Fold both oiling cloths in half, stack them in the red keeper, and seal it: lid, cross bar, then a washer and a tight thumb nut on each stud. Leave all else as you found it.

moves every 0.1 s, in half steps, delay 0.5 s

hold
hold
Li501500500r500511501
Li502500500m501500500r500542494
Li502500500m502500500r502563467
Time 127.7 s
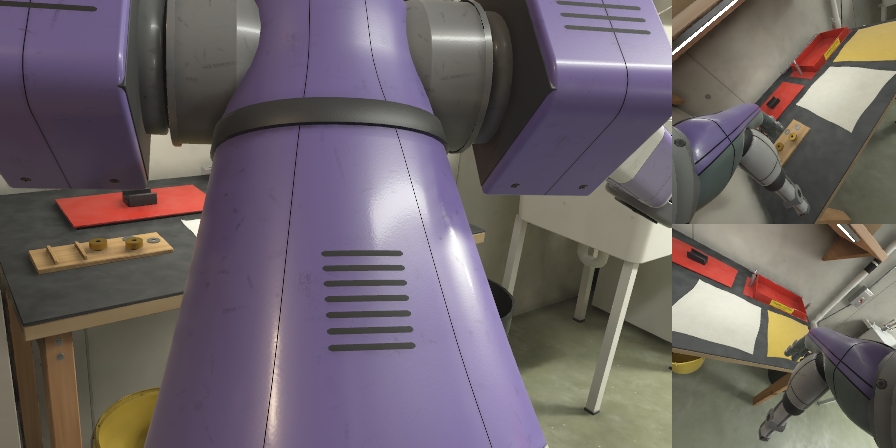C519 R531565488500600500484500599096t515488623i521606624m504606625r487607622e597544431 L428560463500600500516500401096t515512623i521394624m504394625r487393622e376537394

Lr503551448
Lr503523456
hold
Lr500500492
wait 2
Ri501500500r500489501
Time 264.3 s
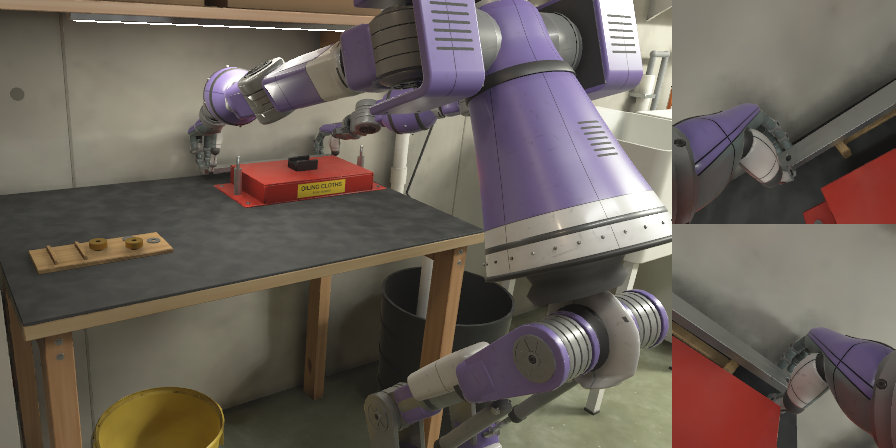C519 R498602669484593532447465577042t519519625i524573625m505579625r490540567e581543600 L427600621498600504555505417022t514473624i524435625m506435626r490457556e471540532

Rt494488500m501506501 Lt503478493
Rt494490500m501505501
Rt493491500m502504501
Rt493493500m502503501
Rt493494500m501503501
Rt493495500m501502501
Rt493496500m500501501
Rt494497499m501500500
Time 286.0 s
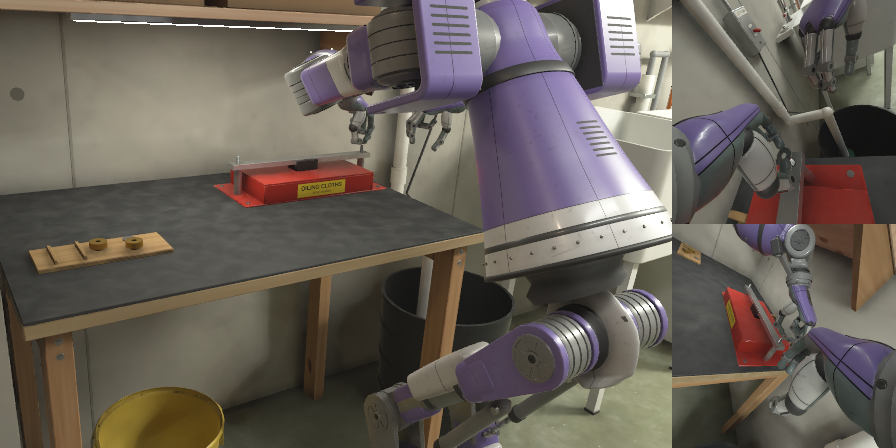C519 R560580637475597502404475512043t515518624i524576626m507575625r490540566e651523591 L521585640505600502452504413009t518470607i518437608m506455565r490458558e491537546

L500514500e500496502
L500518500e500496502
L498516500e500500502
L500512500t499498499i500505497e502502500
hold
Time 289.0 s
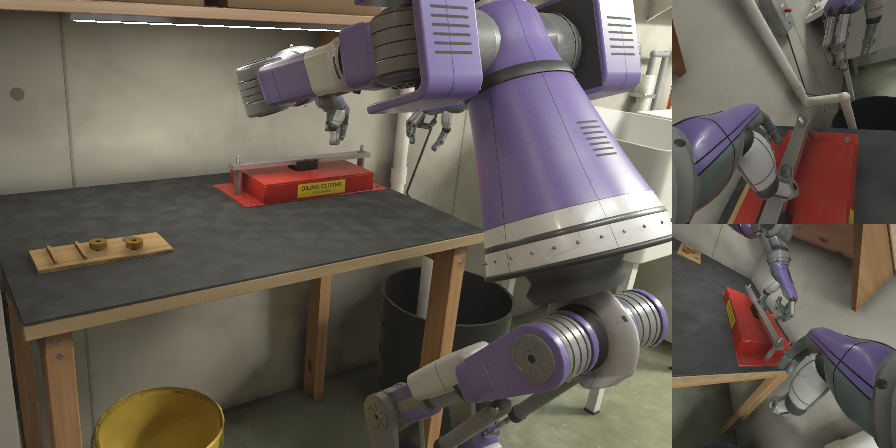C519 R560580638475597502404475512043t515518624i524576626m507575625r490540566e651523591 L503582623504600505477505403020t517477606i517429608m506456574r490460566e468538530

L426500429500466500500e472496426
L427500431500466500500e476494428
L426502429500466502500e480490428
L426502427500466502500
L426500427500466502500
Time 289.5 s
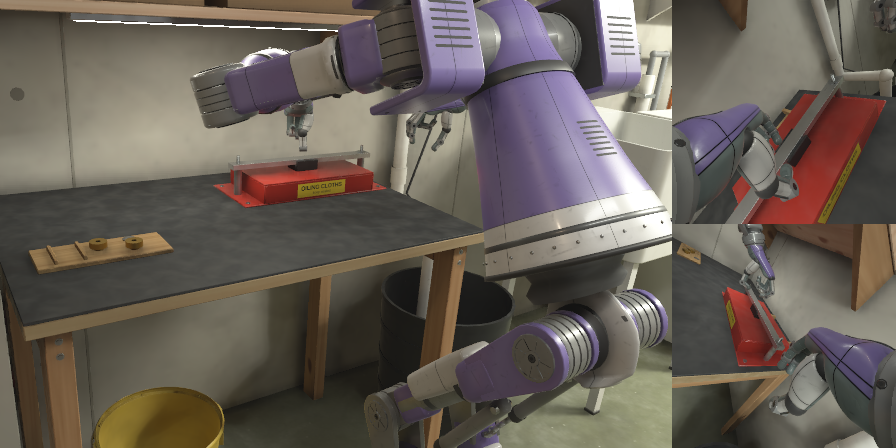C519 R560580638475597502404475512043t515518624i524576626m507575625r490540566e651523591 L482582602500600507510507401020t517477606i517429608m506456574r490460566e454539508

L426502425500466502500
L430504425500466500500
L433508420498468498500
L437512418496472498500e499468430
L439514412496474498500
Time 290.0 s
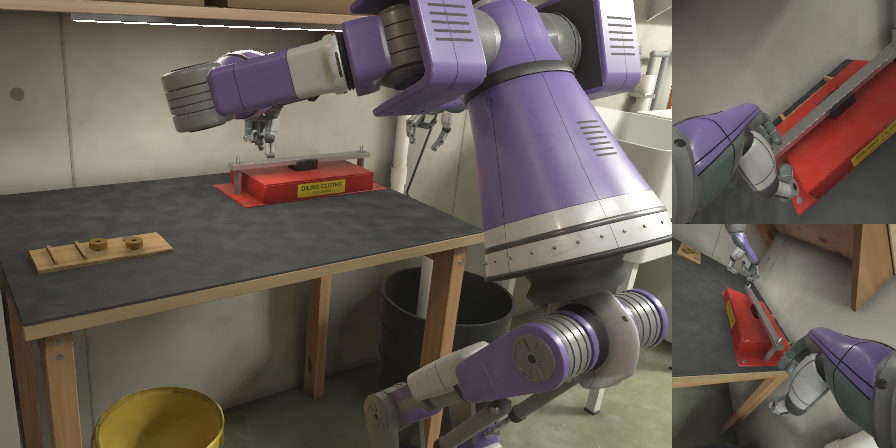C519 R560580638475597502404475512043t515518624i524576626m507575625r490540566e651523591 L461582582497600508542508409020t517477606i517429608m506456574r490460566e448537487

L442516409498474496500
L444518409498474496500
L444516409496474496500
L447516411496474496500
L445516411498474498500
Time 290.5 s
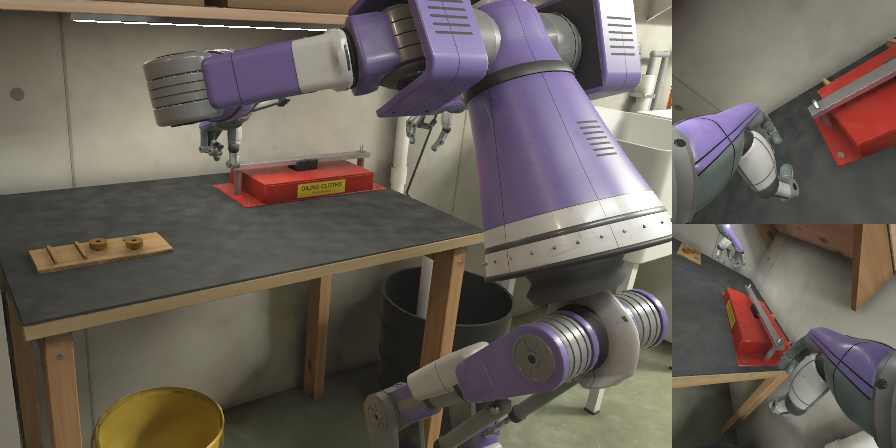C519 R560580638475597502404475512043t515518624i524576626m507575625r490540566e651523591 L443584561496600506566507426020t517477606i517429608m506456574r490460566e446532467

L445516411498474498500
L444518409496474496500
L443526415496476496500
L442540430498484498500
L455538450500492500500
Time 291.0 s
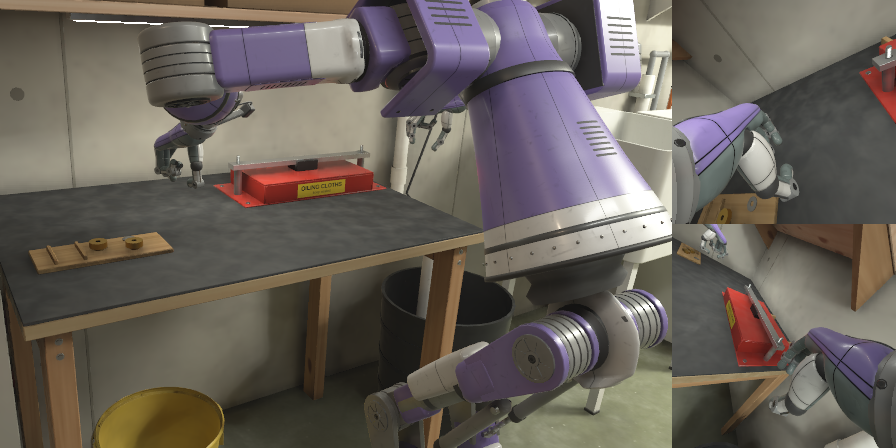C519 R560580638475597502404475512043t515518624i524576626m507575625r490540566e651523591 L427589535498600502583503444020t517477606i517429608m506456574r490460566e450522448

L478518478500496500500
hold
hold
hold
L500500500
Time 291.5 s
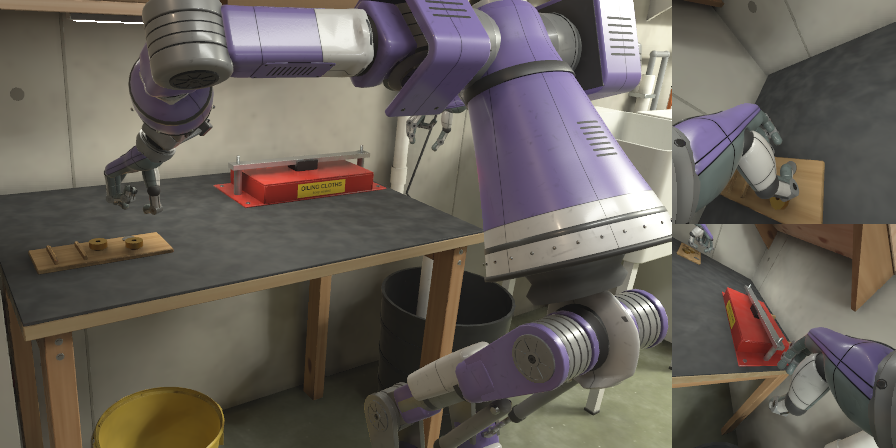C519 R560580638475597502404475512043t515518624i524576626m507575625r490540566e651523591 L412596513500600500592500462020t517477606i517429608m506456574r490460566e454514439

L500504500
L502524498
L502544496
L500542498
L500530500
L502524500
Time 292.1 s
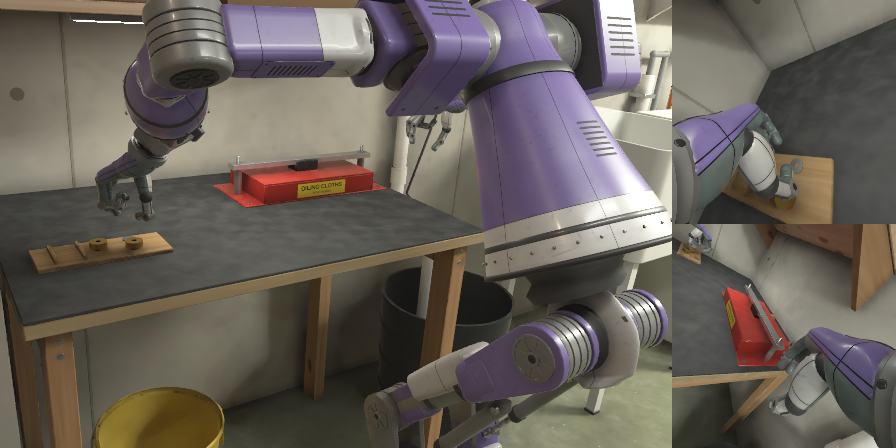C519 R560580638475597502404475512043t515518624i524576626m507575625r490540566e651523591 L411597512500600500593500463020t517477606i517429608m506456574r490460566e454514439

L500520498
L500512500
hold
hold
Lt500495501i500504501
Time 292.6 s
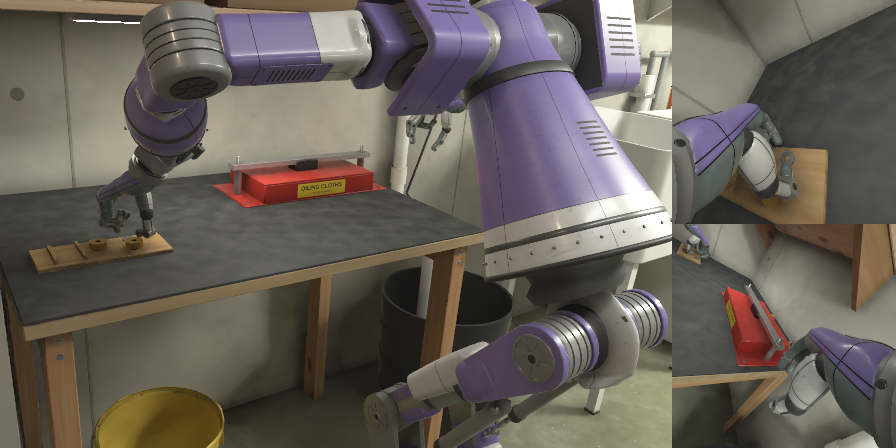C519 R560580638475597502404475512043t515518624i524576626m507575625r490540566e651523591 L411606512500600500593500463020t517477606i517429608m506456574r490460566e453517441

hold
hold
Li501505500
Lt501498500
Li501505501
Lt501498500i500504501
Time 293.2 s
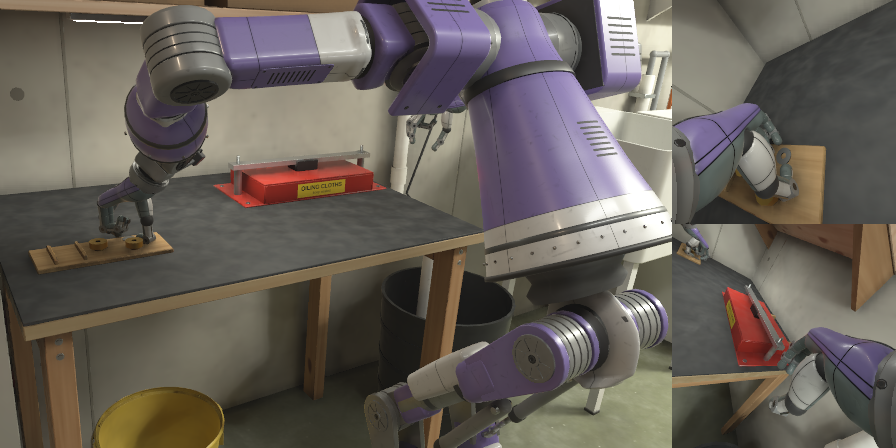C519 R560580638475597502404475512043t515518624i524576626m507575625r490540566e651523591 L411608512500600500593500463019t517477606i517429607m506456574r490460566e453518442

Lt501497500i500504501
Lt500497500i500504500
Lt500501500i500501500
Lt500498499i500502499m500500499r500500499
Li500503499m500500497r500500497
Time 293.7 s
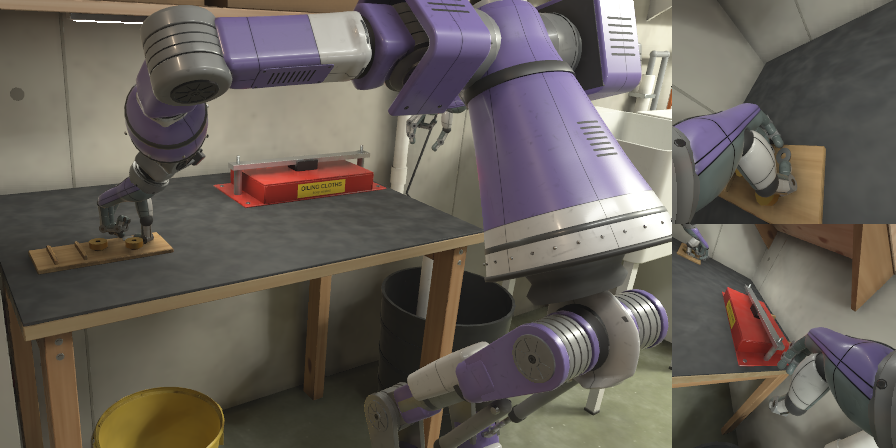C519 R560580638475597502404475512043t515518624i524576626m507575625r490540566e651523591 L411608512500600500593500463011t517472606i518435607m506456574r490460566e453518442

L502504498t500497499i500504499
L502498498m500500497r500500497
L500492500m500500497r500500497
L500486500
L500484500m500500497r500500497
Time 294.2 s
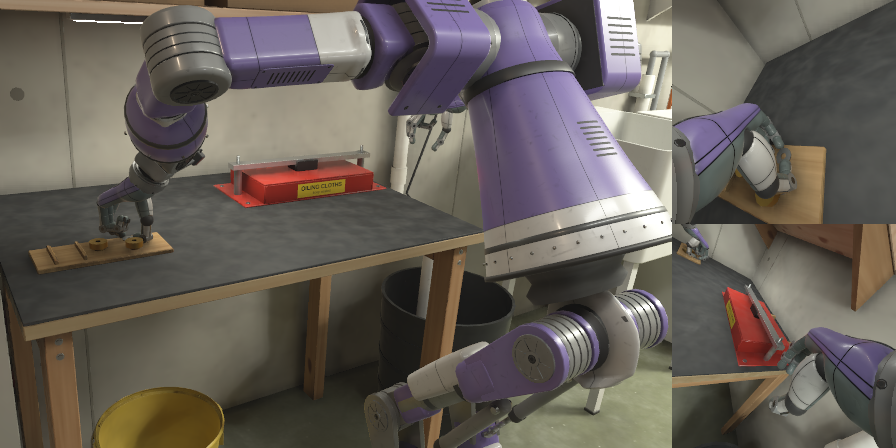C519 R560580638475597502404475512043t515518624i524576626m507575625r490540566e651523591 L411608512500600500593500463009t517471606i518437607m506456573r490460565e453518442

L500486500
L500490500m500500497r500499498
hold
hold
L500500500m500499499r500499499
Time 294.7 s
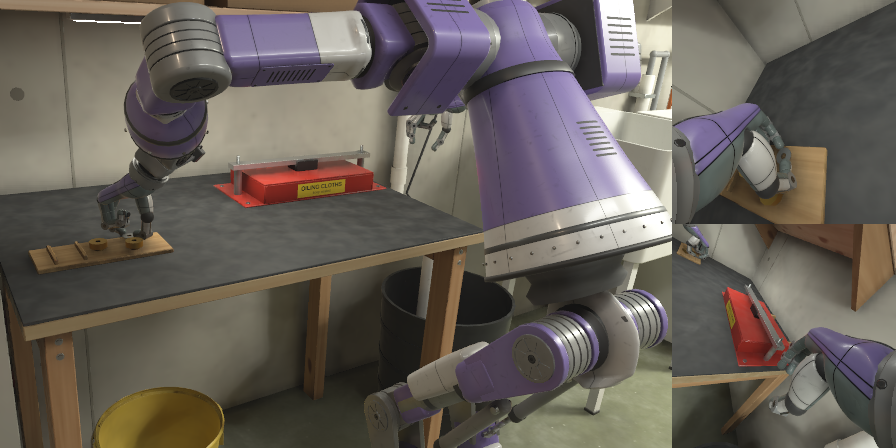C519 R560580638475597502404475512043t515518624i524576626m507575625r490540566e651523591 L411606511500600500593500463008t518470607i518437608m506456569r490460560e453518441

hold
L507484513500500502500
L520458534502500504500
L530450553503506506500
L533458567500518504500
L534470575500528502500
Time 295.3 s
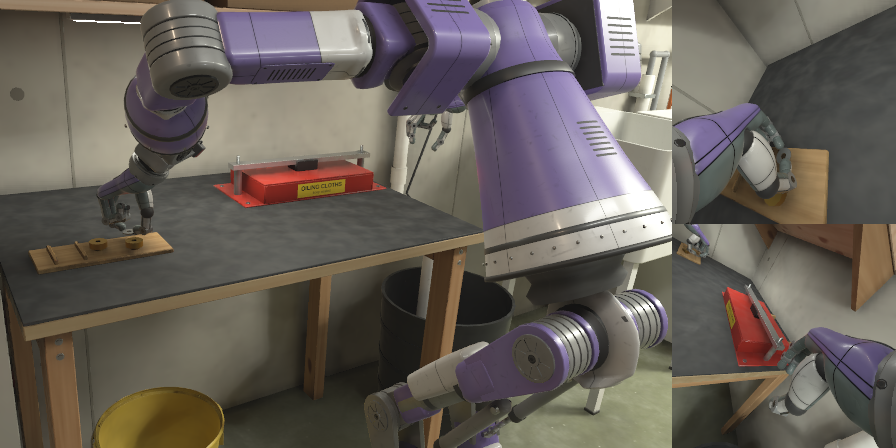C519 R560580638475597502404475512043t515518624i524576626m507575625r490540566e651523591 L411604511500600500593500463009t518470607i518437608m506456565r490458558e453516441

L534478579500532500500
L537482581502536500500
L535484581502536500500e486520538
L537482583502536500500
L535482581500536500500
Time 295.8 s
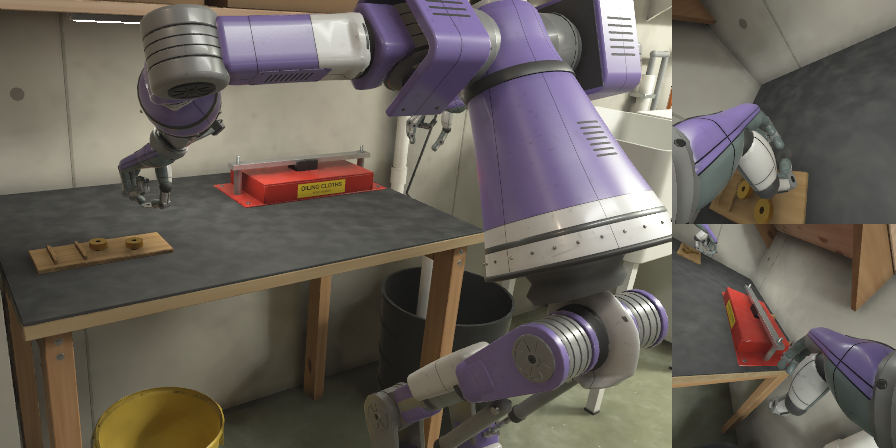C519 R560580638475597502404475512043t515518624i524576626m507575625r490540566e651523591 L417594524497600501589504454009t518470607i518437608m506455565r490458557e452517442

L537484581500536500500
L535482581502536500500
L535482581502536500500
L535482581502536502500
L535484581502536502500
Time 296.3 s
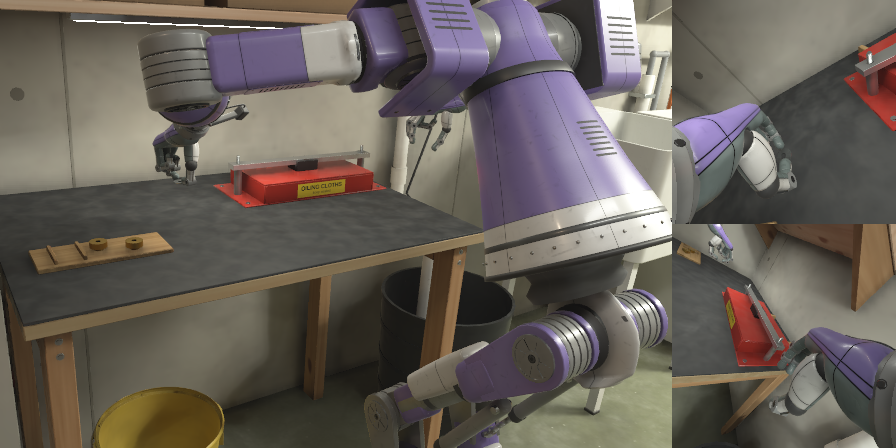C519 R560580638475597502404475512043t515518624i524576626m507575625r490540566e651523591 L427589547497600503569504428009t518470607i518437608m506455565r490458557e449524452

L534488579500536500500
L534492575500532498500e499506568
L533500567498526496500
L530506561498522496500
L530510559498520496500
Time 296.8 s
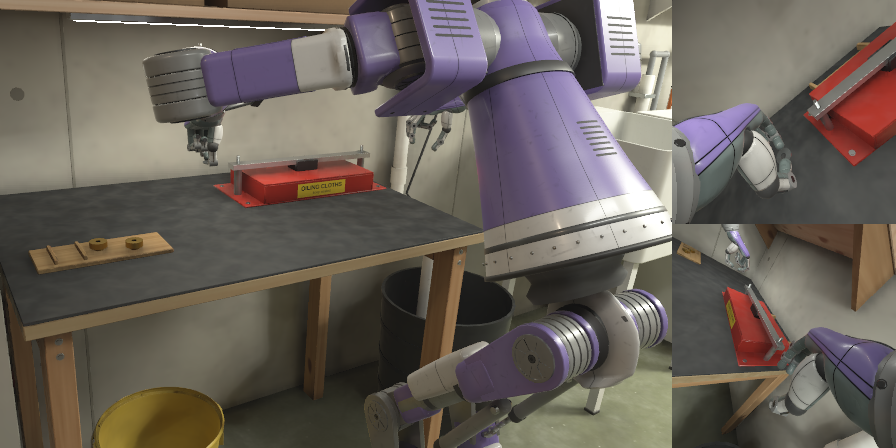C519 R560580638475597502404475512043t515518624i524576626m507575625r490540566e651523591 L437584569498600504540505408009t518470607i518437608m506455565r490458557e446531468

L523510544498516496500
L512504521
L502500504
hold
hold
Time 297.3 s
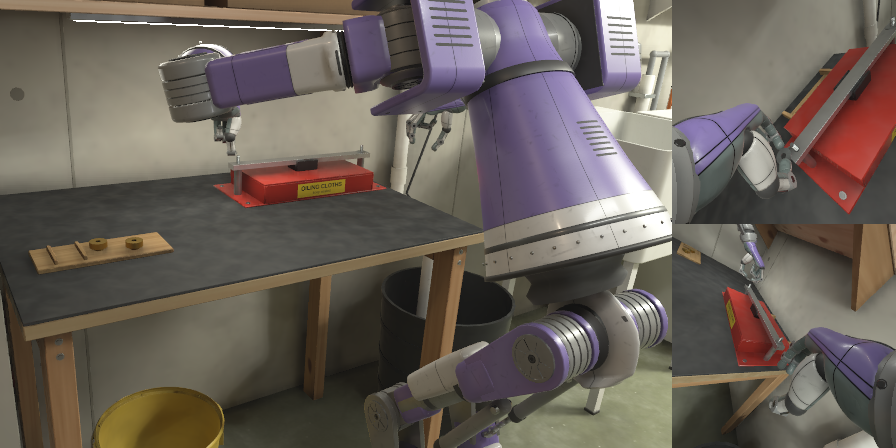C519 R560580638475597502404475512043t515518624i524576626m507575625r490540566e651523591 L446584588502600503514502401009t518470607i518437608m506455565r490458557e447534487

L498502496
L497506492
L497508494
L500508498
L500510500
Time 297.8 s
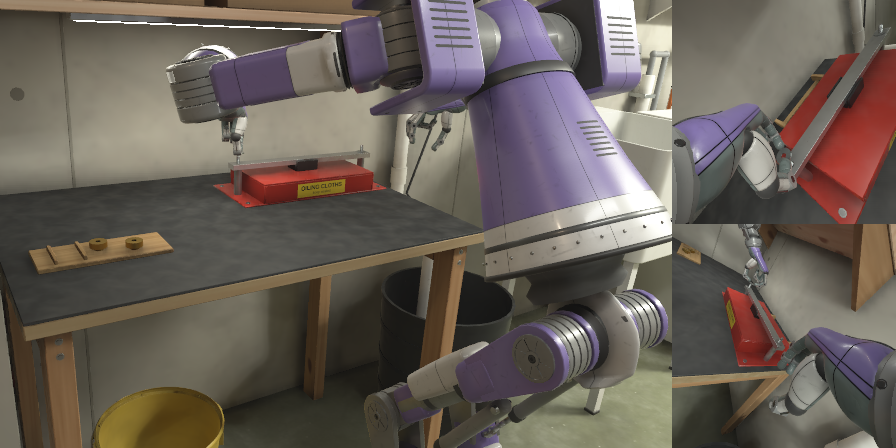C519 R560580637475597502404475512043t515518624i524576626m507575625r490540566e651523591 L449585593503600502509501400009t518470607i518437608m506455565r490458557e448535493

L500514500
L500516500
L500518500
L500512500
hold
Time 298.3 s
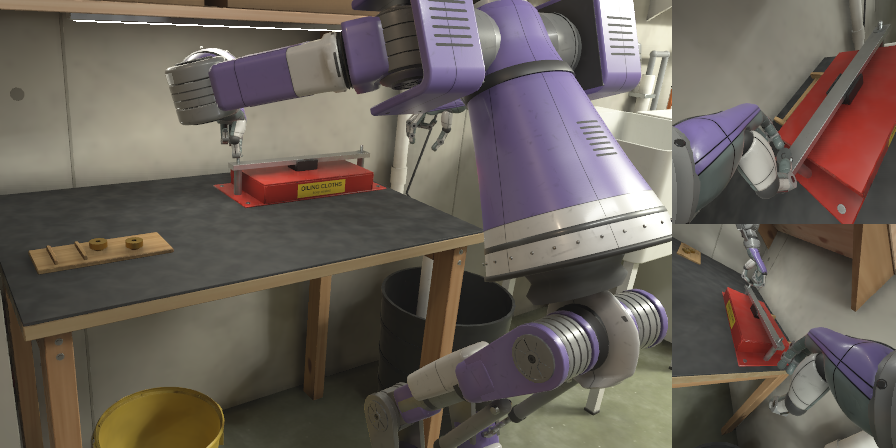C519 R560580638475597502404475512043t515518624i524576626m507575625r490540566e651523591 L448586592503600502509501400009t518470607i518437608m506455565r490458557e448535492

hold
hold
hold
hold
hold
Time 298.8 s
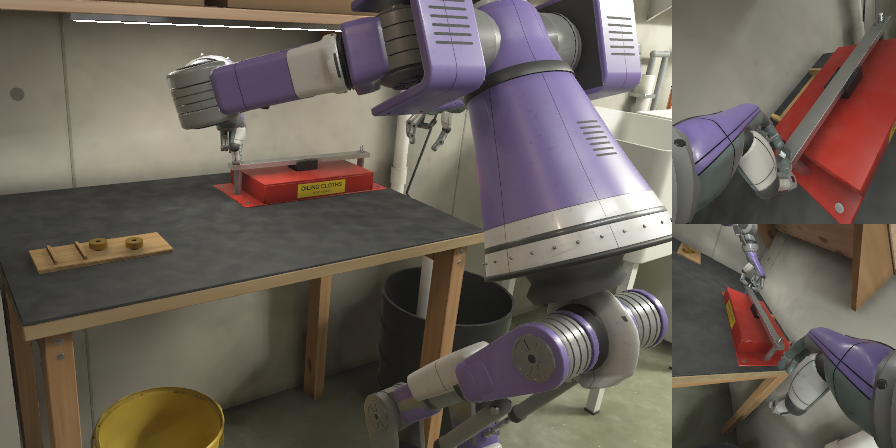C519 R560580638475597502404475512043t515518624i524576626m507575625r490540566e651523591 L448590592503600502509501400009t518470607i518437608m506455565r490458557e448537492

L500498500
hold
Lt499498499i501505498
hold
Lt499499499i500503499
Lt501500500i499500500
Lt500501500i500499500
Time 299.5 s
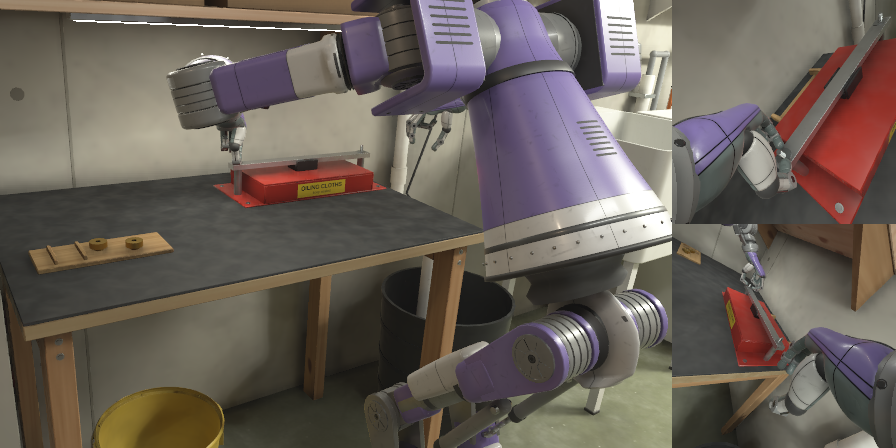C519 R560580638475597502404475512043t515518624i524576626m507575625r490540566e651523591 L448590592503600502509501400009t518470607i518437608m506455565r490458557e448537492

Lt500502500i500498500
Lt500504500i500496500m500500501r500500501
Lt499506500i499493500m500501505r500501504
Lm500500506r500501505
Lm500500506r500501506
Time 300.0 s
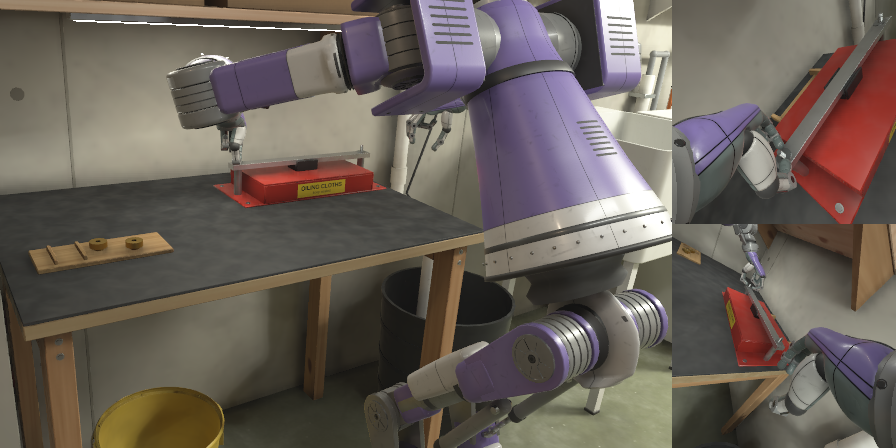C519 R560580638475597502404475512043t515518624i524576626m507575625r490540566e651523591 L448590592503600502509501400009t518470607i518437608m506455565r490458557e448537492

Lm500500505r500501505
hold
L500492500m500501502
L500478500
L500466500
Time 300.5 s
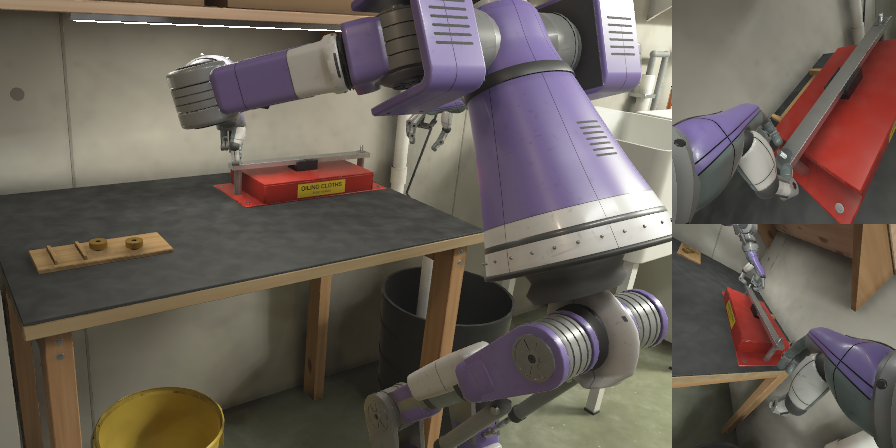C519 R560580638475597502404475512043t515518624i524576626m507575625r490540566e651523591 L448590592503600502509501400019t517477607i517430608m506456570r490459562e448537492

L500462500
L500472500
L500486500
hold
hold
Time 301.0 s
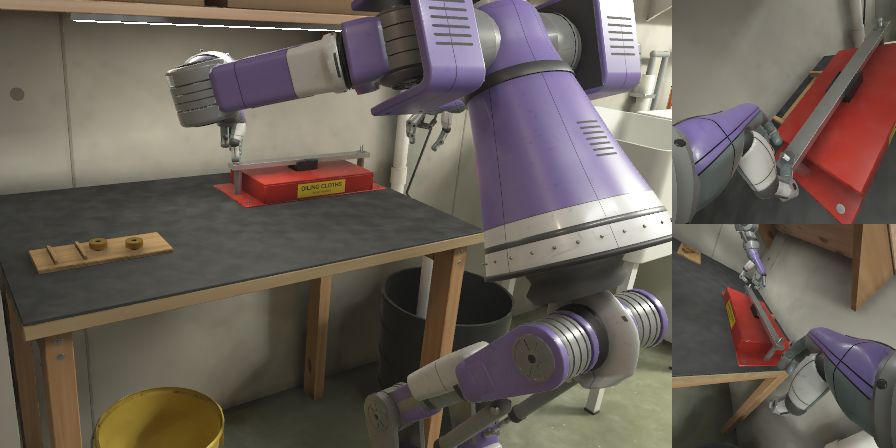C519 R560580638475597502404475512043t515518624i524576626m507575625r490540566e651523591 L448587592503600502509501400019t517477607i517429608m506457574r490460566e448536492

hold
Lt501502503i500496505m500500504
Lt501511513i501485515m499495523
Lt501523517i503474516m499472544
Lt499529512i506474510m500448544
Lt498523504i506482502m501445526
Li504492499m502463507
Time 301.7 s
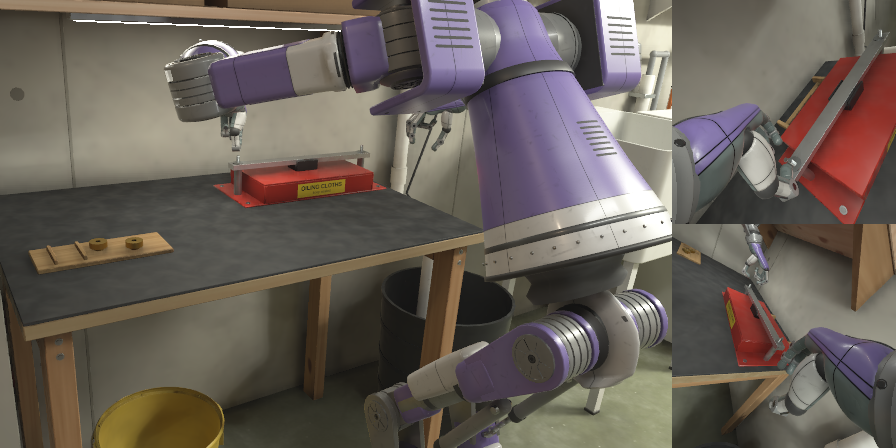C519 R560580638475597502404475512043t515518624i524576626m507575625r490540566e651523591 L448582592503600502509501400019t517477607i517429608m506457574r490460566e447534492

Lt499505499m501483500
hold
hold
L488500457502486504500t499498501i500502501m500503500
L475500412505470506500t499492501i500508501m500509500
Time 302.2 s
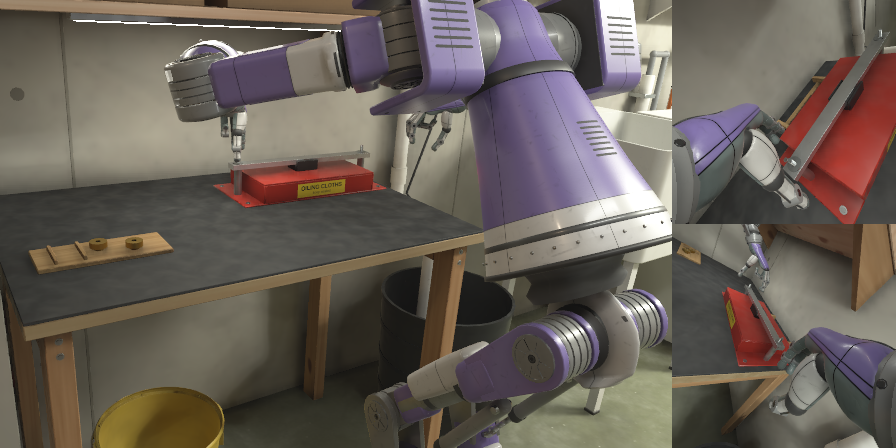C519 R560580638475597502404475512043t515518624i524576626m507575625r490540566e651523591 L448582592503600502509501400094t516509624i523396625m506403626r490460566e448534492

L469500395504464504500t500488501i500511501m500512500e491480392
L469504397502466502500t500487501i500512500m500511500e498474402
L467506397500466500500i500511500m500511500e504472407
L465508397498464498500i500511500m500512500e509468413
L463508395496464498500t500497498i500511500m500512500
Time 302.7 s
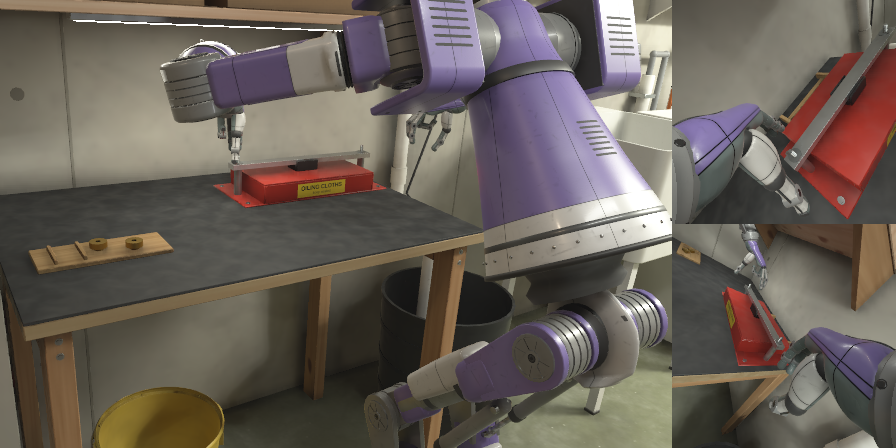C519 R560580638475597502404475512043t515518624i524576626m507575625r490540566e651523591 L446582585501600503516503401096t515511623i523396625m506395626r490460566e447534488

L463508393496464498500t500492499i500510500m500511500
L465506395498466498500t500490500i500505500m500505500
L465506395498466498500t500494500i501500500m500501500
L465508393498464498500t500497500i500503500m500504499r500500499
L465508395498464498500i500502500m500502500r500500501
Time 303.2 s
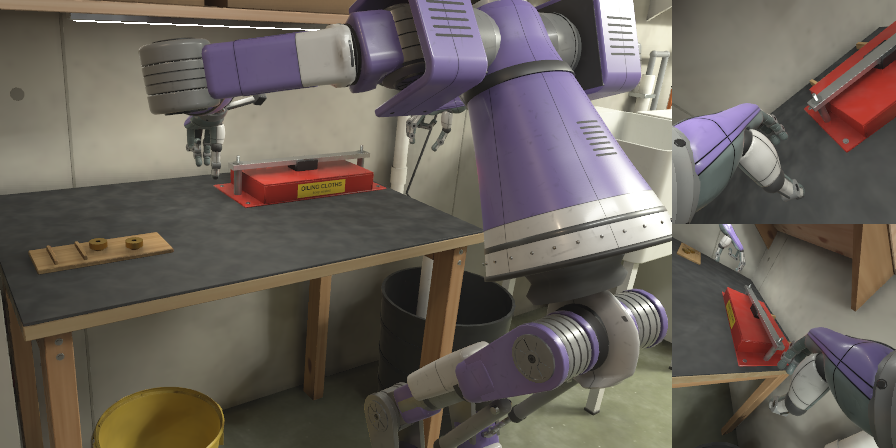C519 R560580638475597502404475512043t515518624i524576626m507575625r490540566e651523591 L437583556499600504549504413066t515496625i523415626m506415626r490460566e447527461

L463508393496464498500i500501500m500501500
L463510397496466498500t500495500i500502500m500502500r500499500
L456524410498474498500t500498500i500501500m500500499r500499500
L452536429498482498500t500497500i500502500m500501500
L470528459498490498500i500499500m500499500r500501500
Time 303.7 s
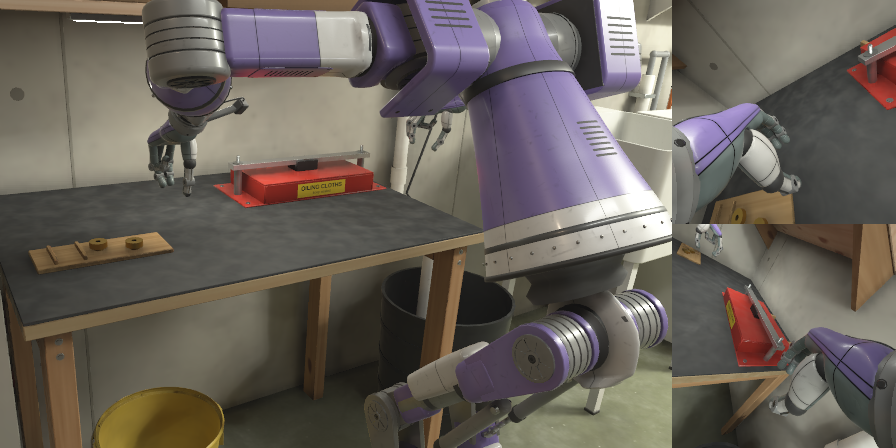C519 R560580638475597502404475512043t515518624i524576626m507575625r490540566e651523591 L427585527499600502575502434048t515487624i524423626m506423625r490460565e454514440

Lr500501500
L500500498500500502500
hold
hold
L498524500
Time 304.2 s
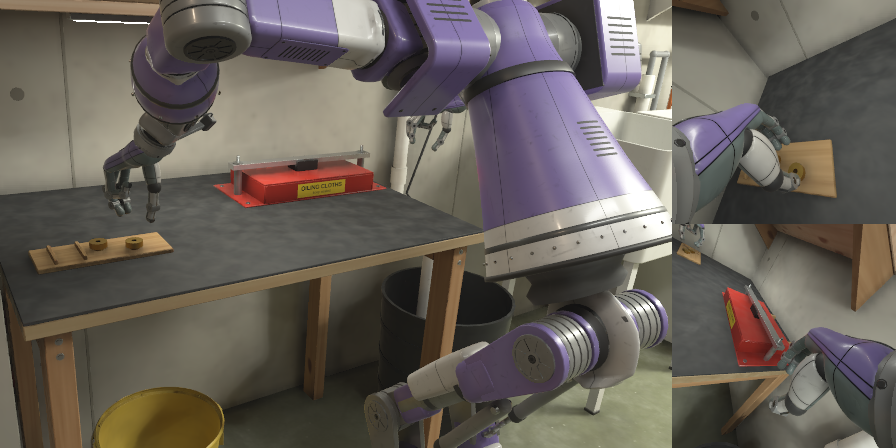C519 R560580637475597502404475512043t515518624i524576626m507575625r490540566e651523591 L416591503501600500589500454044t515484624i524425626m506425625r490459566e460505431

L500548498
L500544498
L500530498
L502522500
L500522500
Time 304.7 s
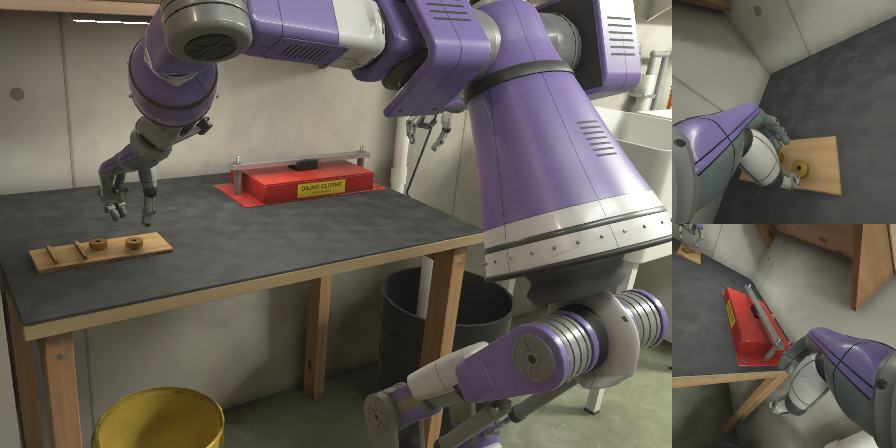C519 R560580638475597502404475512043t515518624i524576626m507575625r490540566e651523591 L415592503500600500589500455044t515483624i524424626m506424625r490460566e460504431

L500514500
hold
hold
hold
Lt500495500i500506500m500505500
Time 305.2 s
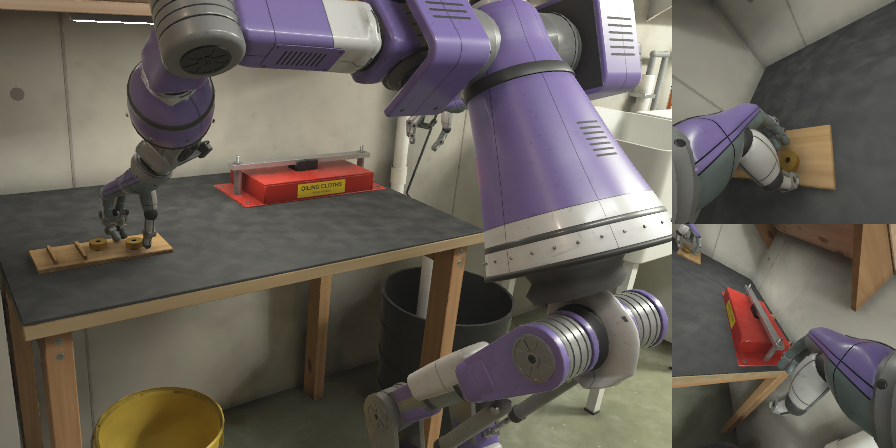C519 R560580638475597502404475512043t515518624i524576626m507575625r490540566e651523591 L416602502500600500589500455044t515483624i524424626m506424625r490460566e458509433

hold
Lt500495500i500506500m500505500
Lt500495500i500506500m500505500
Li500506500m500505500
Lt500495500i500506500m500505500
Lt500495500i500506500m500505500
Lt500494500i500506500m500505500
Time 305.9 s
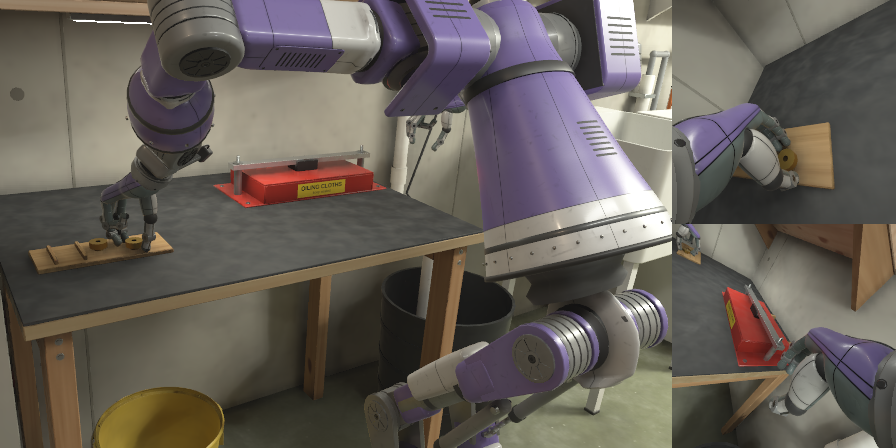C519 R560580638475597502404475512043t515518624i524576626m507575625r490540566e651523591 L416603502500600500589500455037t515480625i524428626m506428625r490460566e457509434

Lt500500499i500501499m500505500
Lt500494498i500504498m500501499
Lt501487497i499506498m500504498r500499498
Lt502480495i499509498m500506497r500500497
L500490502t502480495m499507497r500500497
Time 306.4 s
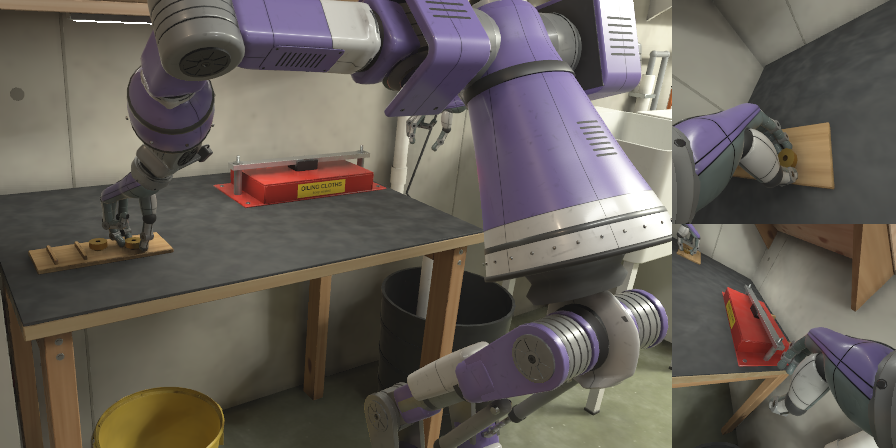C519 R560580638475597502404475512043t515518624i524576626m507575625r490540566e651523591 L416603502500600500589500455025t515475625i524436626m506435625r490460566e458509434

L500472502i498510497m499508497r500500497
L508456515r500500497e510492485
L520444534502500504500r500500497e507498491
L532448557503504506500r500500497
L538458576502514504500
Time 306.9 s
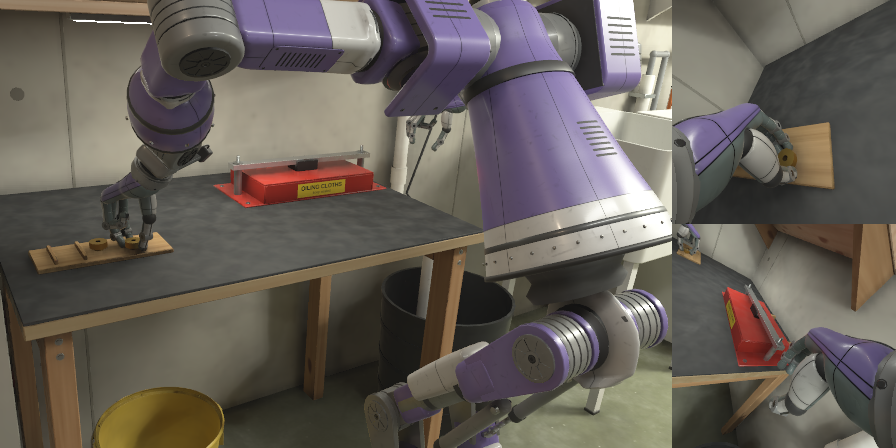C519 R560580638475597502404475512043t515518624i524576626m507575625r490540566e651523591 L416603502500600500589500455021t515474624i524438626m507436625r490459564e457509434

L544468590502522502500t501482495r500499497
L544474594502524502500
L544478596502526502500
L544480598502526502500r500499499
L544480598502526502500
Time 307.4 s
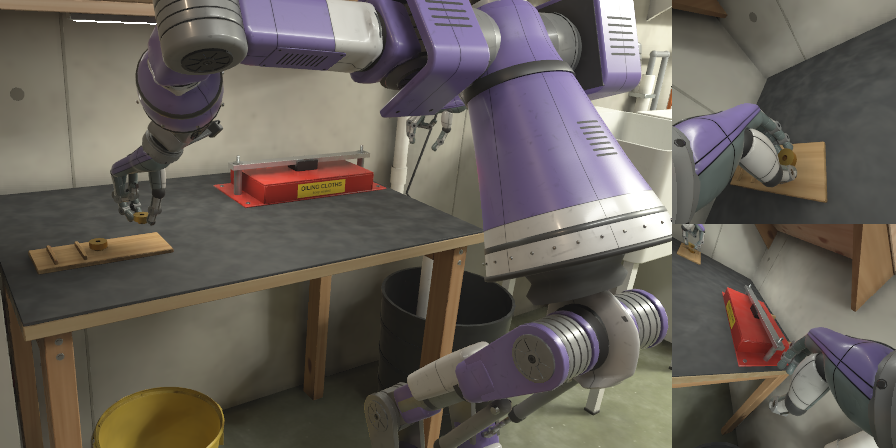C519 R560580637475597502404475512043t515518624i524576626m507575625r490540566e651523591 L420592509497600501589503454021t515473624i524438626m506436625r490460560e459508432

L542478594502526502500
L546480594502526502500
L548480598504526502500e482534574
L552484591502528502500e486526576
L557486587502530502500e490522577
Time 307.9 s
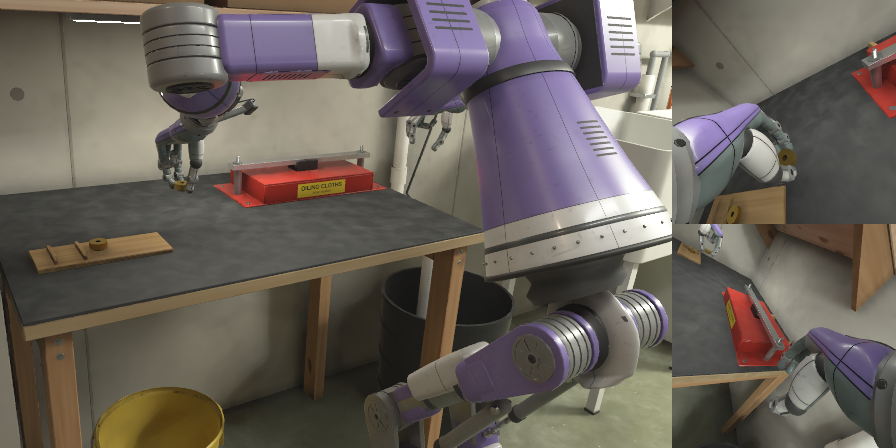C519 R560580638475597502404475512043t515518624i524576626m507575625r490540566e651523591 L432584535496600504576505435021t515473624i524438626m506436625r490458557e452518444

L565490584502532502500
L571494579500532500500
L574496577500532500500
L578498576500534500500
L578500572500534500500e512512579
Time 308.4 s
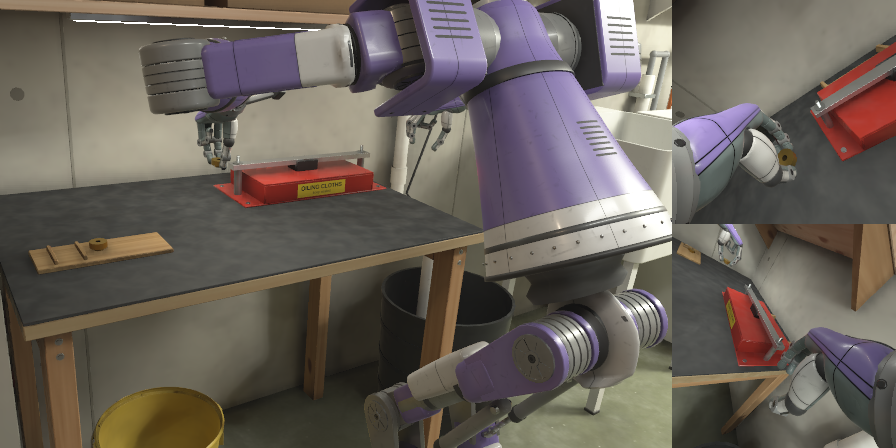C519 R560580638475597502404475512043t515518624i524576626m507575625r490540566e651523591 L445579562496600507557508418021t515473624i524438626m506436625r490458556e446527464

L580500572500534500500e517506583
L580498574500534500500e521504584
L576498573500534500500
L578498572500534498500
L580498574500534498500
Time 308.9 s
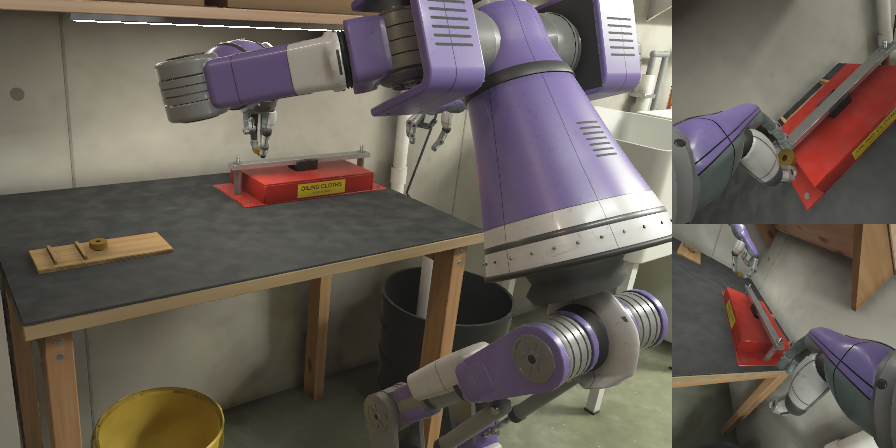C519 R560580638475597502404475512043t515518624i524576626m507575625r490540566e651523591 L465578584497600507529508404021t515473624i524438626m506436625r490458556e446534486

L578498572500532500500
L580500574500534500500
L578500574500534500500e557490583
L576500573500532500500e565486580
L570500569500528500500
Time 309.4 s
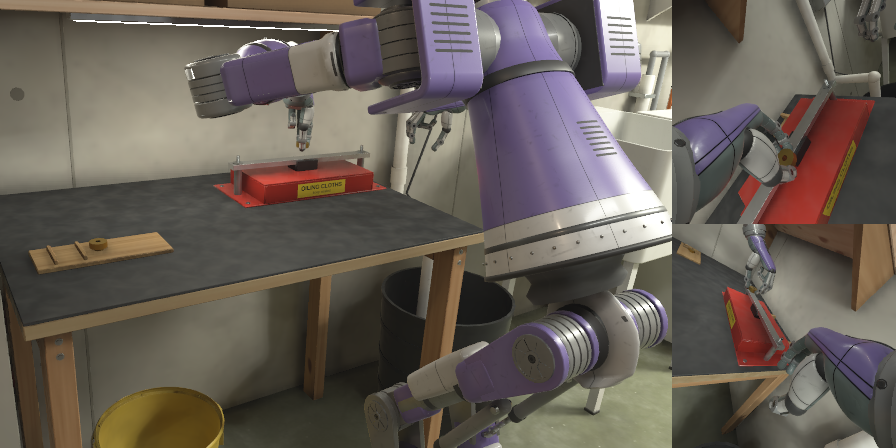C519 R560580638475597502404475512043t515518624i524576626m507575625r490540566e651523591 L487577604500600506496506400021t515473624i524438626m506436625r490458556e453535509

L555504563496520502500
L544508560494514503500
L538510556496510502500
L528510541496508502500e567482541
L512504519
